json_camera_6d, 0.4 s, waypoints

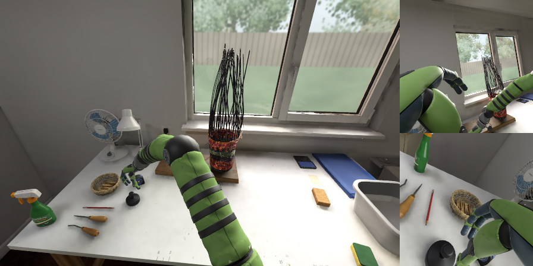R -364 283 965, -4 86 51, -91 -25 35, 57, tips 14 5 146, 24 77 144, 6 78 144. L -560 78 435, 64 42 64, -24 90 -36, 118, tips 15 27 141, 23 -110 144, 6 -110 144. Head -40 29. Camera 840, 0 -87 -49
{"right": {"position": [-0.364, 0.283, 0.965], "rotation": [-0.423, 0.448, -0.788, -0.905, -0.248, 0.345], "gripper": 0.057, "thumb": [0.014, 0.005, 0.146], "index": [0.024, 0.077, 0.144], "middle": [0.006, 0.078, 0.144]}, "left": {"position": [-0.560, 0.078, 0.435], "rotation": [0.729, -0.080, -0.680, -0.237, 0.902, -0.361], "gripper": 0.118, "thumb": [0.015, 0.027, 0.141], "index": [0.023, -0.110, 0.144], "middle": [0.006, -0.110, 0.144]}, "head": [-0.700, 0.506]}

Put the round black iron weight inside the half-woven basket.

{"right": {"position": [-0.374, 0.334, 0.983], "rotation": [-0.423, 0.448, -0.788, -0.905, -0.248, 0.345], "gripper": 0.058, "thumb": [0.014, 0.003, 0.145], "index": [0.024, 0.077, 0.143], "middle": [0.007, 0.077, 0.144]}, "left": {"position": [-0.560, 0.078, 0.435], "rotation": [0.729, -0.080, -0.680, -0.238, 0.902, -0.361], "gripper": 0.118, "thumb": [0.015, 0.027, 0.141], "index": [0.023, -0.110, 0.144], "middle": [0.006, -0.110, 0.144]}, "head": [-0.700, 0.506]}
